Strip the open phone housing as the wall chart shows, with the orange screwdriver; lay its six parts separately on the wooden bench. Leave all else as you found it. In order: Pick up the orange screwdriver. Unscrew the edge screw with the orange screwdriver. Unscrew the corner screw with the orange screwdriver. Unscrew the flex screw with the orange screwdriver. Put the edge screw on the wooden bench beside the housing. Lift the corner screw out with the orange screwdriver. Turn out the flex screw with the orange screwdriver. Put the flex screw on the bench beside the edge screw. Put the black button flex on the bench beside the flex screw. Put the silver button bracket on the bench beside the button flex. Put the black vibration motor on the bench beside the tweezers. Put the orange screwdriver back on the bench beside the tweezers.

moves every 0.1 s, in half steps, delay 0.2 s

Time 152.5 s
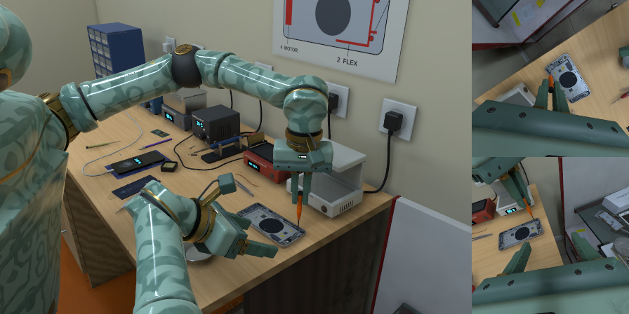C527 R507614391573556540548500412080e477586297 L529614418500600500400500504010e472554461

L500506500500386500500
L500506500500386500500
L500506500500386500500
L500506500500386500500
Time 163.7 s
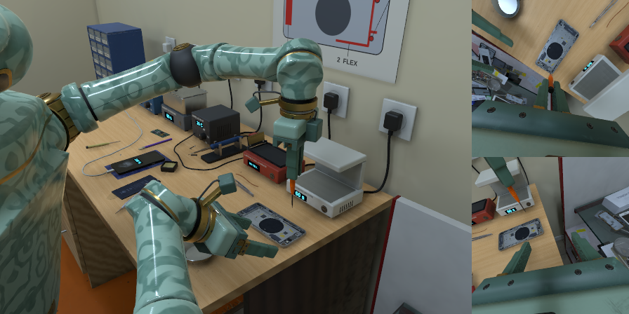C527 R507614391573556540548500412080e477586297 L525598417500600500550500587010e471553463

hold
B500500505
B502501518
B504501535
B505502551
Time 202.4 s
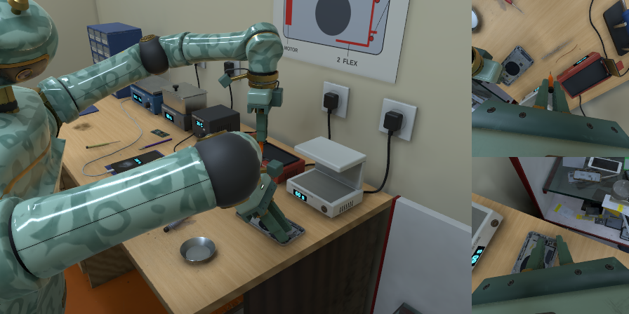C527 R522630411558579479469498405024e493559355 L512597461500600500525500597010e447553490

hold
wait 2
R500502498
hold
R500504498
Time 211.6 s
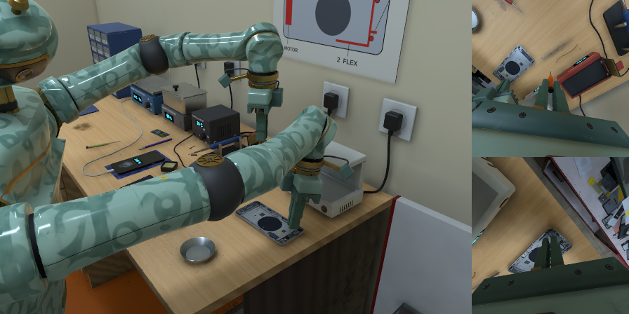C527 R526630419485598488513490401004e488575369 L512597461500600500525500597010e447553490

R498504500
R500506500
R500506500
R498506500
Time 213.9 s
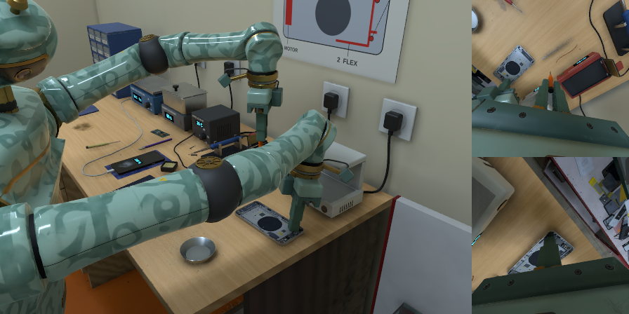C527 R526632419485598489513490401000e488576370 L512597460500600500525500597010e447553490

hold
R498500498
R498496500
R500490500
R500486500500500500524
hold
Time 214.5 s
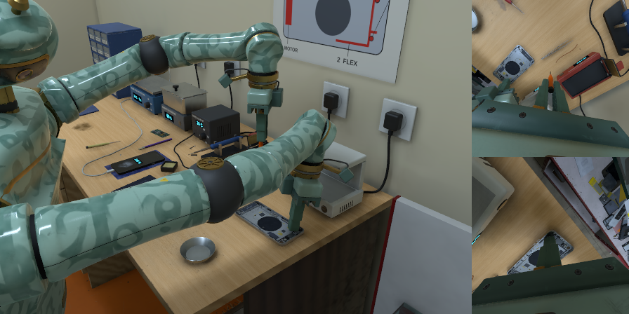C527 R526632419485598488513490401000e488576370 L512597461500600500525500597010e447553490

R500496500
hold
hold
R498498500
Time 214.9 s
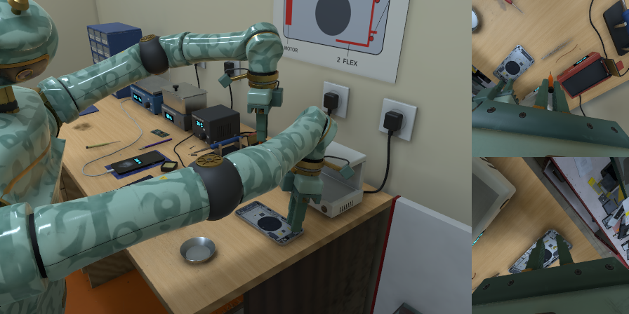C527 R526630419485598488513490401024e488575370 L512597461500600500525500597010e447553490

hold
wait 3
R500500498500500500483
hold
hold
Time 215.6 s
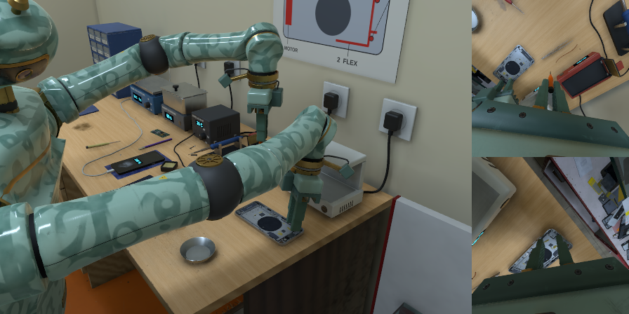C527 R526630419485598488513490401024e488575370 L512597461500600500525500597010e447553490

hold
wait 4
R500498500500500500495
hold
hold
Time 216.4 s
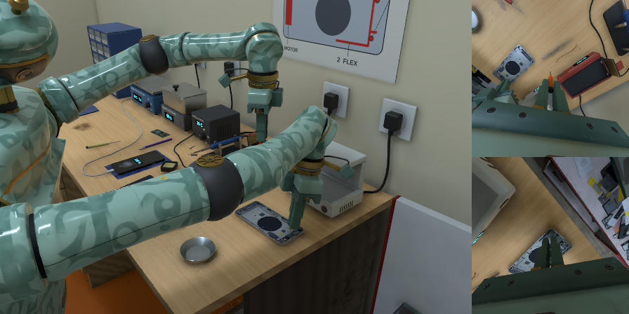C527 R526630419485598488513490401003e488575370 L512597461500600500525500597010e447553490

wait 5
R496500498500512498510
R494502498500524496507
R496502496500530494500
R496502496498530494500
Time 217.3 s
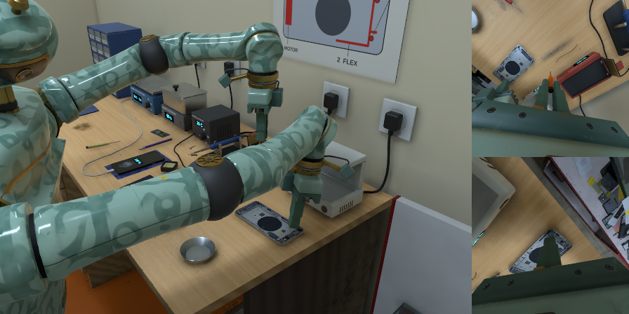C527 R526630419485598489510490401002e489575369 L512597461500600500525500597010e447553490

R494502496498530494500
R494502496500528496500
R496502496500518498500
hold
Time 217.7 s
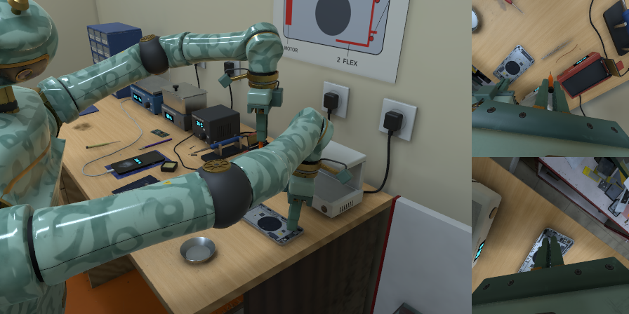C527 R525631419487599491488489401004e491574364 L512597461500600500525500597010e447553490

hold
hold
hold
hold
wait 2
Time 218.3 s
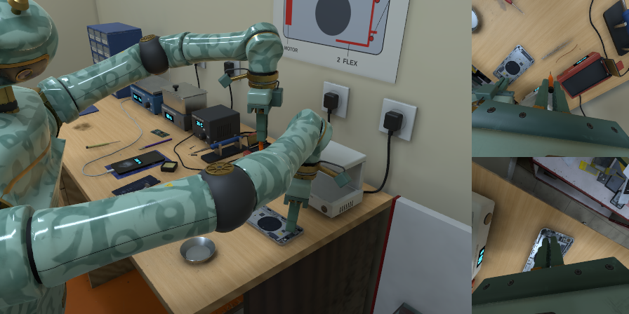C527 R525631418487599491480489403004e492574362 L512597461500600500525500597010e447553490

R502500500
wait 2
R500502500
R500504500
R498504500
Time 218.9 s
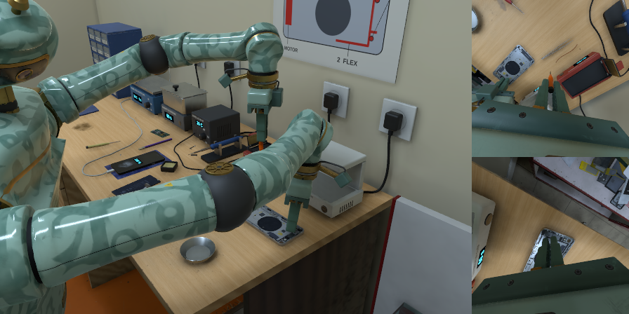C527 R525631418487599491480489403004e492574362 L512597461500600500525500597010e447553490

R498504500
R500504498
R500504498
R500500500
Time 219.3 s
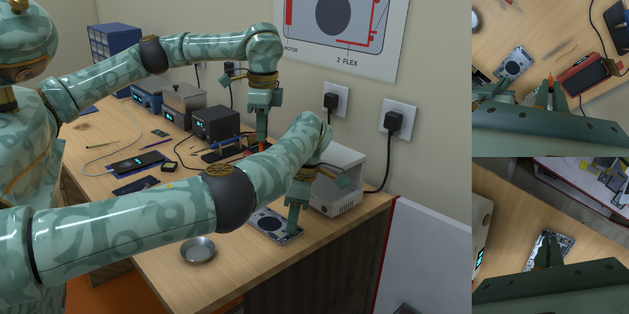C527 R525632418487599492480489403004e492575362 L512597461500600500525500597010e447553490

R500498500
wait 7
R500502498
R500506498
hold
hold
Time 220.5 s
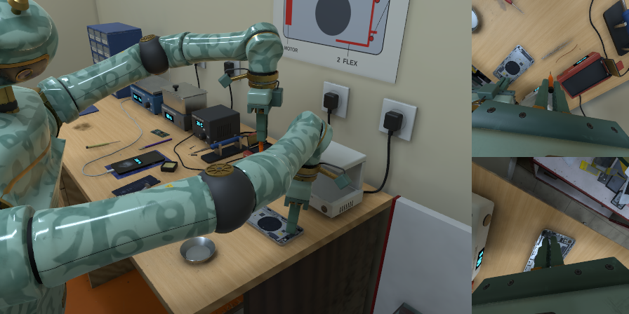C527 R525632418487599492480489403004e492575362 L512597461500600500525500597010e447553490

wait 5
R500506500
R500508500
R500510500
R500512500
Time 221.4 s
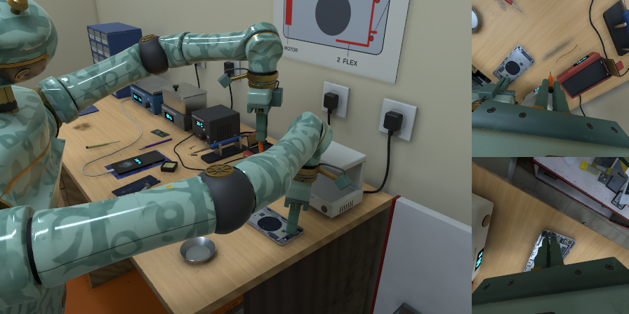C527 R525633418487599492480489403004e492575362 L512597460500600500525500597010e447553490

hold
R500512500500500500497
hold
hold
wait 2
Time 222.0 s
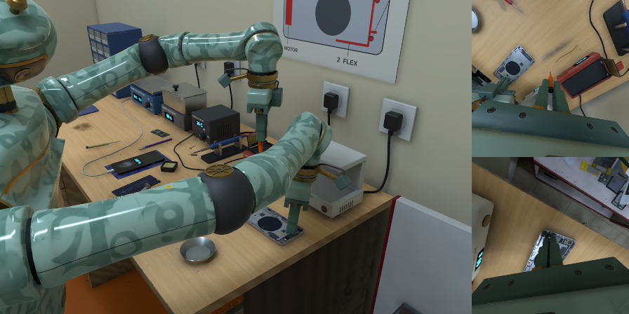C527 R525633418488599492480489403001e492575362 L512597460500600500525500597010e447553490

hold
R498512500500500500509
hold
hold
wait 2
